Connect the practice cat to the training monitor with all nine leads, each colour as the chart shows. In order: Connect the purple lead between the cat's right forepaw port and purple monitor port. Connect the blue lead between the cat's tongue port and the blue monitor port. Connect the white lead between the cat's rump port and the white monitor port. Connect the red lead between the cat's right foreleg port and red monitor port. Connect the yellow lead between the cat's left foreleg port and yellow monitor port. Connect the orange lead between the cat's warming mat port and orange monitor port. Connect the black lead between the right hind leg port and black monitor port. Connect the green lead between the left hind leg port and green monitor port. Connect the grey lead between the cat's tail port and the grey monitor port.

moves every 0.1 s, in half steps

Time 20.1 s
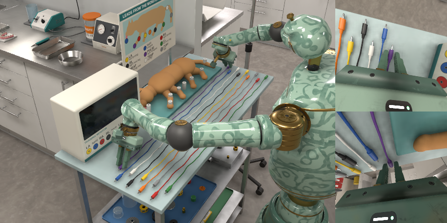C535 R580747703532582548417500555018e625675651 L452745510475588461416500555018e510682476

R502508498
L502502500
R502500500
hold
R500500500500500500482 L502500500500500500482
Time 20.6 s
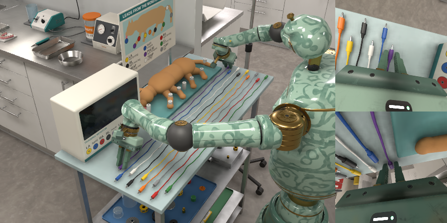C535 R580748703532582548417500555018e625676651 L452746510474588461416500555018e510682476

hold
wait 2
L500502498
hold
hold
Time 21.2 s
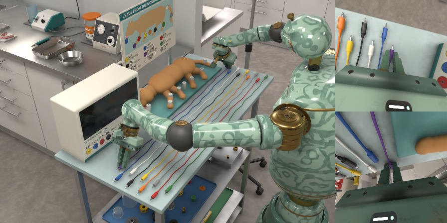C535 R580748703532582548417500555010e625676651 L452746510474588461416500555010e510682476

R500482498 L500486498
R497464496 L500474500500502500500
R492444483497502505500 L503468504498510500500
R483432466491504509500 L507472507496520499500
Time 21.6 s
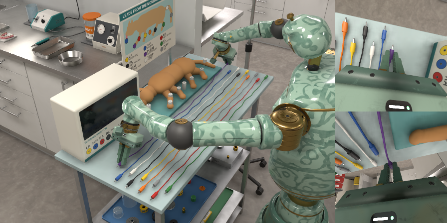C535 R579741702531583547417499556010e626672652 L452742510473588461418500557010e510680476

R472426443484506518500 L508474513496530499500
R466432428479510525500 L506478515496534499500
R460442419476512528500 L506478517494534499500
R460454419474512528500 L506482517494534499500
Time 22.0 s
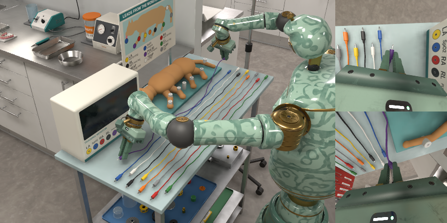C535 R571726686517593532422493562010e631664652 L454736514464587465436504577010e510676473

R461464421472512530500 L507484519496536499500
R461470423474512530500 L507488519496536499500
R461476425474510530500 L507488519496534499500
R461480427474510530500e519522509 L507488519496534499500
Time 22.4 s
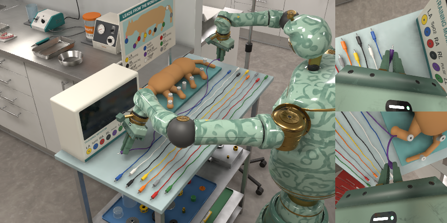C535 R562720670498599513429489570010e635663653 L455734518457586472458508590010e510674471

R462484429474512530500 L507490519496536499500
R462484431474512530500 L507492519496536501500
R462486429474512530500 L505492520496534501500
R462490429474512530500 L505492520494534499500
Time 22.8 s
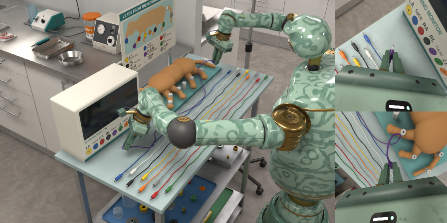C535 R554717655477597497438488577010e638668655 L456732523451585481482512598010e510673469

R460492429474512532500 L505494522494536499500
R460494429474510532500 L505494522496536499500
R457494427472510532500 L505494520496534499500
R455496425472512532500 L503494520496534499500
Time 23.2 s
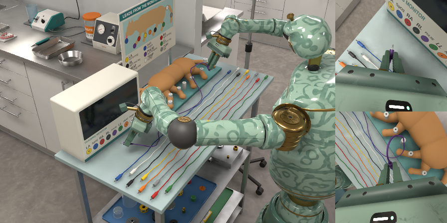C535 R545716640456588483447490584010e641675656 L457731527448585490508516598010e511672467

R451498424474512532500 L503496522496536499500
R448500420474512530500 L501496524496536499500
R444504417474510530500 L501496524496534501500
R437508414474510532500 L500498526496534501500
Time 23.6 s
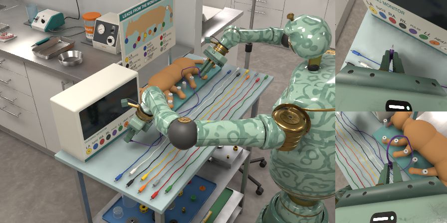C535 R534717624437573473456495589010e639684655 L457731532447585500533520592010e511672466

R431514415474512530500 L498500527496536499500
R424520416478510527500 L496500529496536499500
R424530434486506518500 L494500527496532499500
R429538453 L489502526496528501500
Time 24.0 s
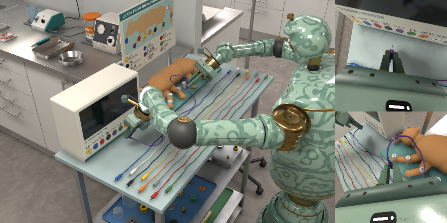C535 R518722608425558468461500592010e629695651 L455731538449586510555523580010e511672468

R449536479e454518476 L487504524498516500500
R469528496e474510486 L487504520500506500500
R486514504e491506493 L492500513
Re498504498
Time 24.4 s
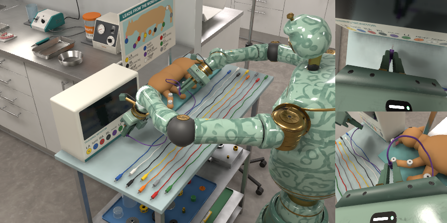C535 R512727607425558468461500592010e622698647 L453732542450586512559524577010e510673471

R500500500
hold
hold
hold
hold
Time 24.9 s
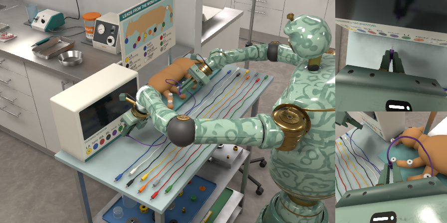C535 R512727607425558468461500592010e622698647 L453732542450586512559524577010e510673471

R481506495498500500500 L492506503
R462512489 L485514506
R454512486 L481518509
R456506488500502502500 L483516508
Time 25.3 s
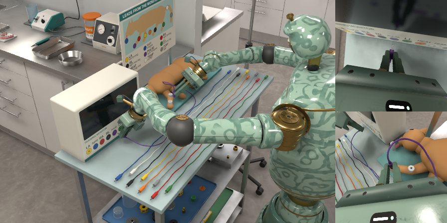C535 R504729605425558468461501592010e616699644 L449735543450586511559524577010e510675474

R471502492 L487508508
R485502496 L489504508
R496506499 L489500508
R498510498 L489500510
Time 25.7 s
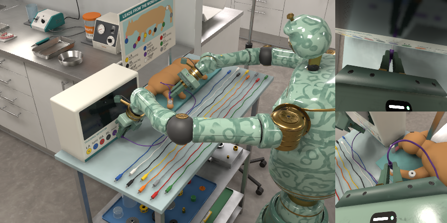C535 R501730604424557468462500592010e612700641 L447736545450586511559524577010e510676477

R500512500 L489498508
R502512500 L491498507
R502510500
R500508498
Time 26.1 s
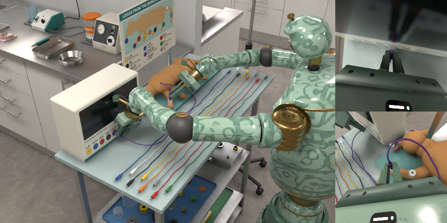C535 R501732604424556469462500592010e613701641 L446736546450586511559524577010e510677480

L496498503
hold
hold
R500514498 L491500507
R500522498 L487500510
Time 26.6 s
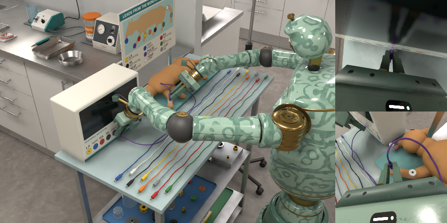C535 R501732604423556469462500592010e613701641 L445736546450586511558524577010e510677480

R500524498 L487500510
R500528498 L484500512
R500530498 L482500513
R500530498 L484500512
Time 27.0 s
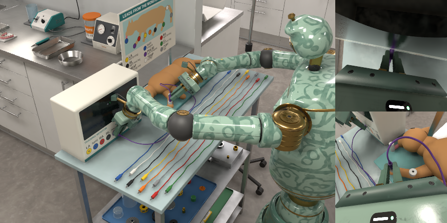C535 R501734604422555469462499592010e613703641 L444735547451586510558524578010e510677483

hold
hold
R500510498 L496500503
R500496498 L504500497
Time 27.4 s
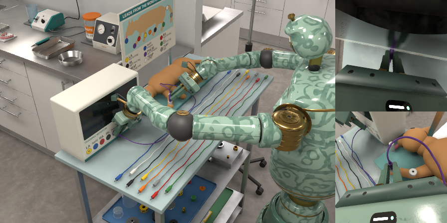C535 R501734604423556468462500592010e613703641 L444736547450586511558524577010e510677483

R500492498 L505500495
hold
R502492500
hold
R502498498500500500500
hold
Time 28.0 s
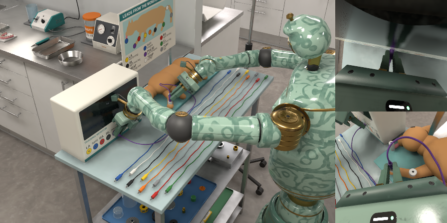C535 R501734604425558469462501592010e612702641 L444736547449585512559524577010e510677481

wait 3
R502498498
hold
hold
R502498498500500500511 L506498497500498498510
hold
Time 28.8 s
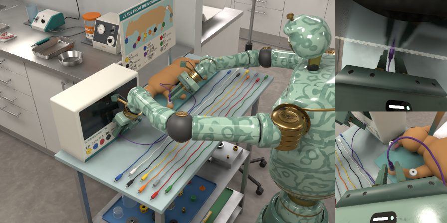C535 R501734604425558469462500592021e612701641 L444736547450586511558524578020e510677481

hold
R509492505 L506492497
R519480509500500502500 L512480496
R541470506502498500500 L521468489500496502500
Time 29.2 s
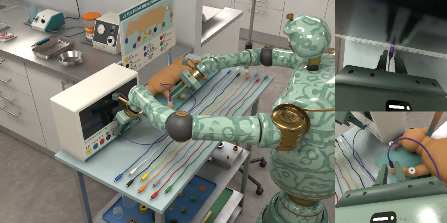C535 R503731605424557469462500592021e614701642 L446733546450586511558524578020e510676480

R563466501503498495500 L527466480501488504500
R580464507510496488500 L528472470503478504500
R592464521517492479500 L523478462503470504500
R594468535520488473500 L517484461503466506500
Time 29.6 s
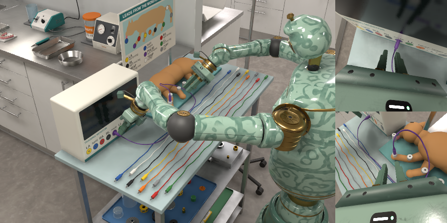C535 R520724608432567472458496591021e624693649 L451728540446584504543524587020e510671474

R590474548522488471500 L513488460503466506500
R578478556524488470500 L509492462505466505500
R571482561524488468500 L507494463505464505500
R563486562524488468500 L505496463503464506500
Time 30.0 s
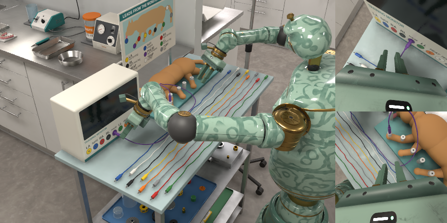C535 R536719620449584479450491586021e632681654 L453726532442581493518521596020e511669471

R560488564524488468500 L503496463503464506500
R558492565526488468500 L501498465503466506500
R554494565526490468500 L501500465503466506500
R550494566524490470500 L501500465503466506500
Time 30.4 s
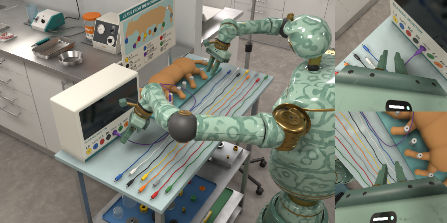C535 R548718634470595492441488580021e635672654 L453726525442579481492518598020e511668470

R548496568524490470500 L499498466505464507500
R546498568526488470500 L499500466505464507500
R544500569526488468500 L499502466503466506500
R544502569526490468500 L499502466503466506500
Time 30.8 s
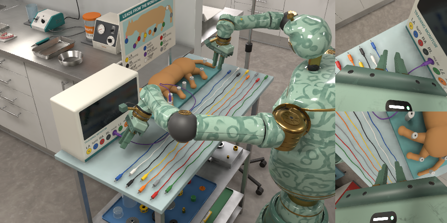C535 R557717648491599507432489572021e635664653 L453726517445578469467514593020e511668470

R544504571526490470500 L499502466505464505500
R545506575526488470500 L499502466505464505500
R543508577526488470500 L497504464503466506500e501492506
R541514579524490470500 L497506464503466508500e501496504
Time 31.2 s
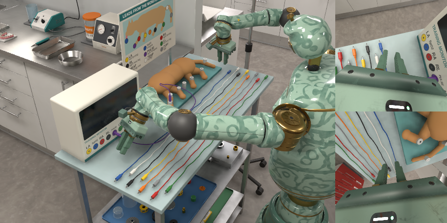C535 R566719664510596524424492564021e633659652 L452727510451577459444509582020e511668471

R544520583526490470500 L497506464505466507500
R544528587526490470500 L497510462505466505500
R544538587524490470500 L494512458503466506500
R537552580521490475500 L494516458503466506500
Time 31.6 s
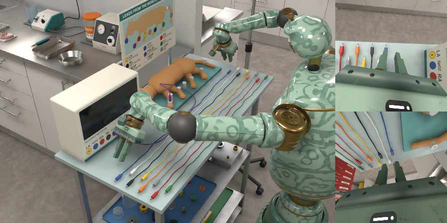C535 R576726681527587541419498558021e631659651 L451730502459576450425503566020e511669471

R529564565518492481500 L495518462503470506500
R520560542512496488500 L498520468503478504500
R511546521505498495500 L499522478502488502500
R503526506 L500518488
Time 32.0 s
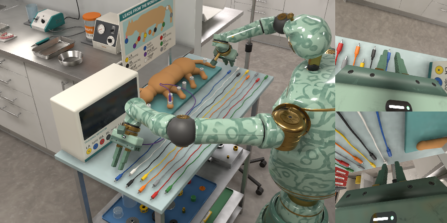C535 R579737689532582547417501556021e628665651 L451735496465577446416500555020e510672470

R502510502
hold
R502500500
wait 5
R502498500 L500500500
hold
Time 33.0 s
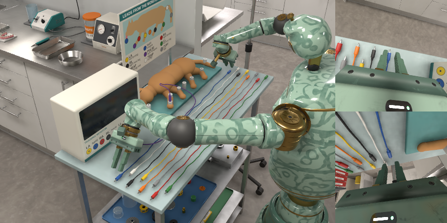C535 R579738689532582547417500555021e628666651 L450735496465577446416500555020e510673470

hold
R502502500500500500497 L502502502500500500497
R502516500 L504516501
R500532500502500500500 L505532503
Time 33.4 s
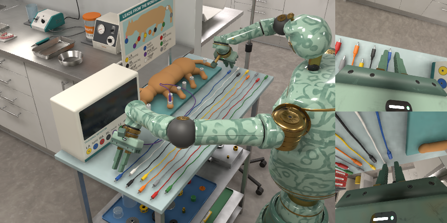C535 R579740689532582547417500556018e628667652 L451738496465577446416500555017e510674470

R498538500 L502538502500500502500
R500534500 L502534502
R502524500 L502524500
R502514500 L504516499
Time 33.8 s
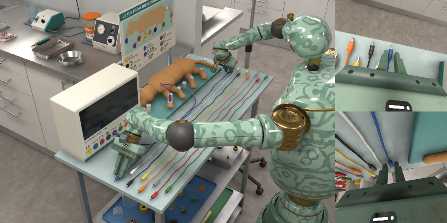C535 R579747689532582548417500556018e627671651 L451744496464576446416500555017e510678472

R500508500 L502508500
hold
L500500500
R502498498500500500481 L502500500500500500482
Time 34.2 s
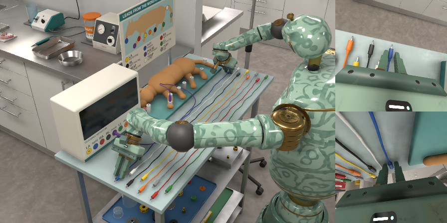C535 R579748689532582548417500555017e626672651 L451745497464576446416500555013e510678472

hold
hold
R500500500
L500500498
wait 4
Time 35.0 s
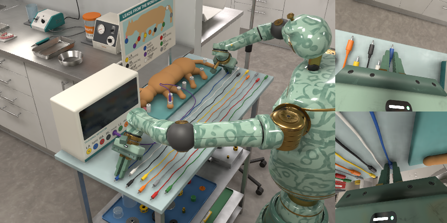C535 R579748689532582548417500555010e626672651 L451745497464576446416500555010e510679472

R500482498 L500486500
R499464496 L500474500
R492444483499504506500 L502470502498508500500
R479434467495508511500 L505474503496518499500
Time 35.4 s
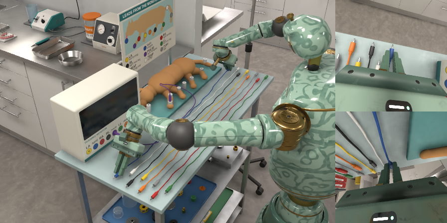C535 R578741688531582547417499556010e627668651 L451741497463576447418500557010e510676471

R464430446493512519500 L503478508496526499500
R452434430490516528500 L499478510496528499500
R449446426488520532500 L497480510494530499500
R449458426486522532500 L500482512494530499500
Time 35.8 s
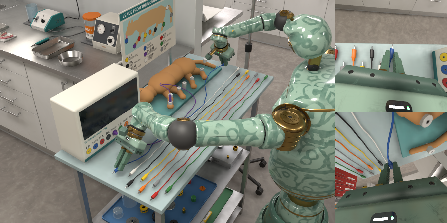C535 R570729677522589541424490564011e628661650 L451737498455575451428503570010e511673467

R450468428486522532500 L498484512494530499500
R450472432486520532500 L496484513494530499500
R452478434488520532500 L496486513494530499500
R453480436489520534500 L496488515494530499500
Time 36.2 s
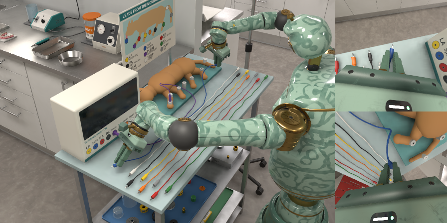C535 R559723662506595530438480576010e628662650 L450734501446573458446507584010e511670464

R453484436487520534500 L496490513494530499500
R453486438487520534500 L494490513496530499500
R453488440486520532500 L494490513496530499500
R455490440488520532500 L494490513494530501500
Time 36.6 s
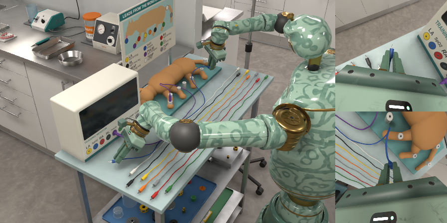C535 R548719647484596522458474587010e627665651 L449732505438572469468512594010e512669461

R455492440489520534500 L494492515494530501500
R453492440489520534500 L494494515494532499500
R451492440487520534500 L492494513496532499500
R451494440486520532500 L492494513496530499500
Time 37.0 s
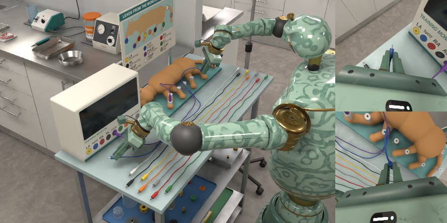C535 R538718635465592518479473594010e625670651 L447731508432571481490517598010e513669457

R449496438488520532500 L492494515494530499500
R449496438489520534500 L492494515494530499500
R447498437489520534500 L492496513496530499500
R447500437489520534500 L490496514496530499500
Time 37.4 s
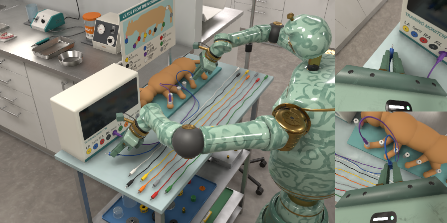C535 R528717623449584517496478597010e619676648 L446730511430571491509522597010e514669454

R440500436487520534500 L490498514494530499500
R438502434486520532500 L490498514494530499500
R432506431488522532500e442520460 L490498516496530499500
R427510425489522534500e432500447 L488498516496530501500
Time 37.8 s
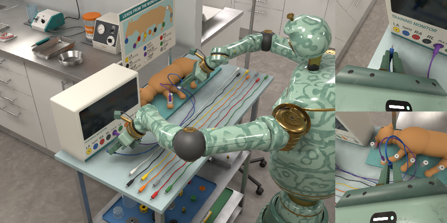C535 R513718608431570520518490598010e608682641 L443729514430571505533526591010e515670452

R421516424490518532500e429476437 L486498516494530501500
R415524429491516525500e422454420 L486498516494530499500
R418530447496510515500e430458417 L486500518496528499500
R427534466e445474423 L484502516496524499500
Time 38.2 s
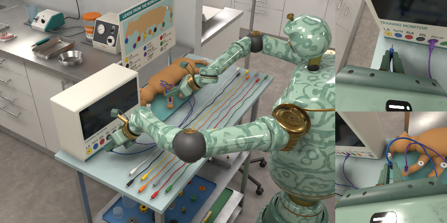C535 R495723594422558525530499595010e592675626 L440730518433572516551530580010e515671451

R448530487500500502500e466490448 L484502516498516500500
R468522502e481494468 L486502516
R487512506e492498487 L491502509
R497502505e497494494 L497498505
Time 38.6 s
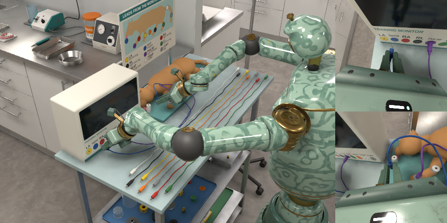C535 R487728592422557524530500595010e587674618 L436730521434572520557531576010e514671454

Re500498500
hold
hold
hold
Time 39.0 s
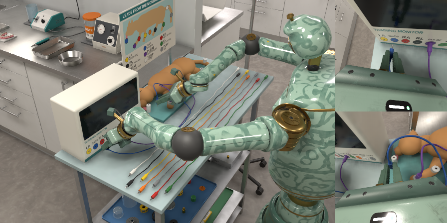C535 R487728592422557525530500595010e587674618 L436730521434572520557531576010e514671454

hold
R483500510 L498506500
R465500521 L493516505500500498500
R455502524 L489522508
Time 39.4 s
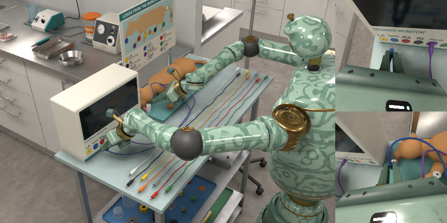C535 R482729595422557525530500595010e586675616 L435733521435573520557530576010e513672456

R459504524 L489520508
R472502516 L491510507
R485502508 L491504507
R494506503 L489502510
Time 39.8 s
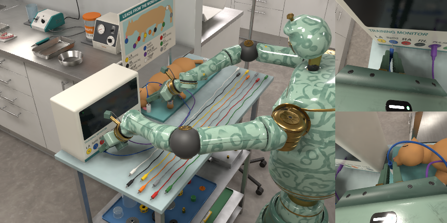C535 R476729598422557525530500595010e584679612 L433735523435573520557531576010e512674459

R500512502 L489500510
R502514500 L489498508
R502512500 L491498507
R500512500498500498500 L493500505
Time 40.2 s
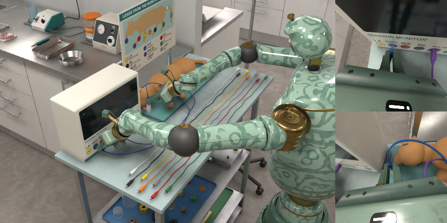C535 R476731598421556525530500595010e584681612 L431735524435573520557530576010e511674462

hold
R500506500
hold
L496500503
R500510500 L493500505
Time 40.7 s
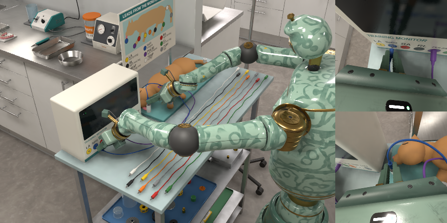C535 R476732598422557524530500595010e584681612 L431735525435573520557531576010e511674462

R500518500 L487500508
R500526500 L485500510
R500530500 L483500510
R500532500 L483500510500500502500
